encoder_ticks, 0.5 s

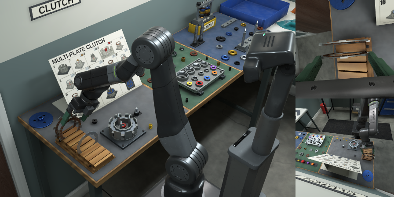R joints -12 27 94 29 37 -5, 555 116 969, 34 37 -86, 2 -92 -39, 97. Torso joints 434. Base. Camera -395 713 1945, 53 -58 -62, -73 -69 2
1908,2356,3122,2378,2466,1994,97,434,0,0,2048

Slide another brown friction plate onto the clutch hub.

1925,2299,3088,2357,2563,2065,80,434,0,0,2048
